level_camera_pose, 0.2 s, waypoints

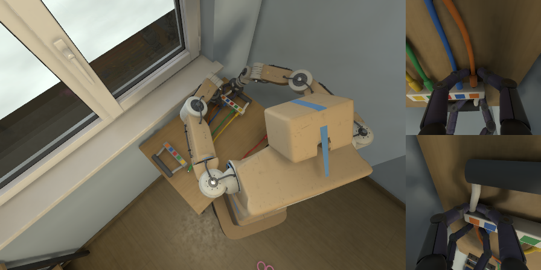R 117 1039 711, -45 89 6, 65 37 -67, 10, tips 0 -15 146, 0 12 146. L 62 1044 647, 16 97 17, -72 0 69, 14, tips 0 16 146, 0 -15 147. Base. Camera 1061, -2 92 40, 100 2 0
R529760428455589506565537433010t500500500i500500500 L516761412516597517428500569014t500500500i500500500 B500500500

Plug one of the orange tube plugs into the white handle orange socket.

R529760428455589506565537433000t500505498i500493497 L515761412516597517428500569005t500496500i500505500
